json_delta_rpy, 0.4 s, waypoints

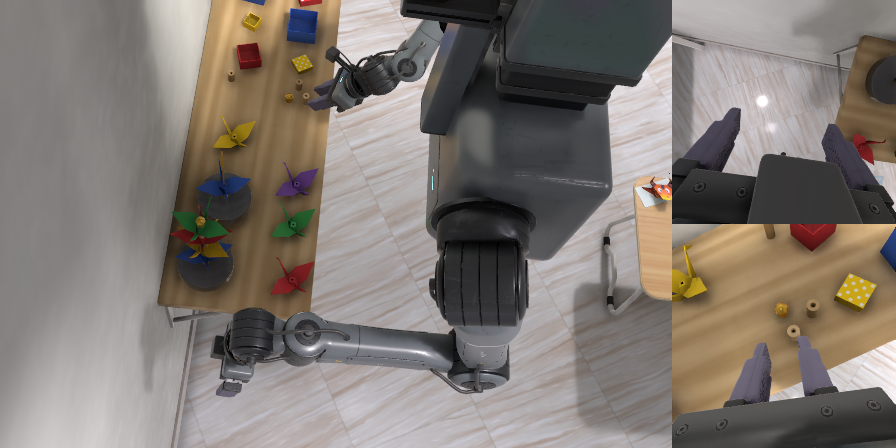R 254 -439 857, 60 -14 -79, -26 -96 -2, 32. L 364 250 1029, 20 0 -98, 0 -100 0, 94. Base. Camera 284 612 2484, -5 -41 -91, -99 -8 10

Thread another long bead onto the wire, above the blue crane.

{"right": {"position": {"x": -3.8, "y": -14.2, "z": -4.8}, "rotation": {"roll": -1.8, "pitch": -1.7, "yaw": 3.5}}, "left": {"position": {"x": 0.3, "y": 0.5, "z": 0.1}}, "base": {"forward": 0.0, "left": 0.8, "turn_left": 0.0}}
